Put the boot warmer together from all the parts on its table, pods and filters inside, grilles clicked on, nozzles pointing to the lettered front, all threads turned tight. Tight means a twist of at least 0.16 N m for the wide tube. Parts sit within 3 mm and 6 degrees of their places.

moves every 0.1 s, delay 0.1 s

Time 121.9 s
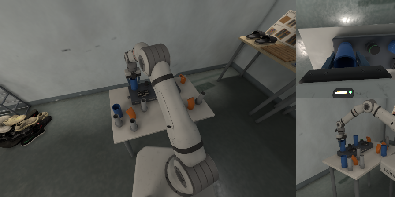C552 R478660414501600500595499532063e509559339

hold
hold
R501500500500504500500
R501500500500516500500
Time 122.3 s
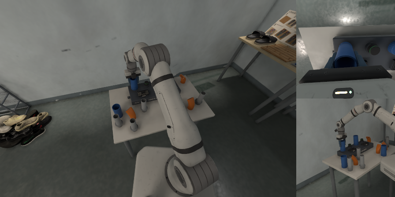C552 R477660414501600500595499533054e509559339

R501500500500531500500
R501500500500545500500
R501500500500553500500
R501500500500556500500
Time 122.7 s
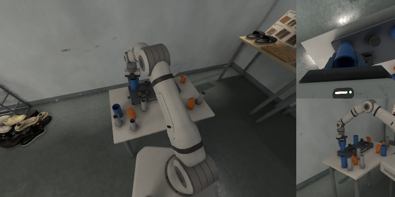C552 R477660414501600500600499492054e509559339

R501500500500557500500
R501500500500557500500
R501500500500557500500
R501500500500557500500
